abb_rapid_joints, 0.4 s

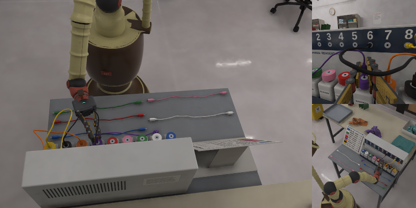R joints 8 -5 90 65 138 67 18, 720 75 879, 87 50 0, 50 -87 2, 14. Torso joints 88. Base. Camera 1243 291 1904, -57 1 -82, -10 99 8
MoveAbsJ [8.1,-4.5,89.5,65.0,137.9,66.8,18.1], vmax, fine, tool0;
g_MoveTo 13.9;
Set_torso [88.0];
Set_base [0.0,0.0,0.0];

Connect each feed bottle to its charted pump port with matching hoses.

MoveAbsJ [8.1,-3.3,89.8,64.3,138.1,67.3,17.6], vmax, fine, tool0;
g_MoveTo 0.0;
Set_base [0.1,0.0,0.0];
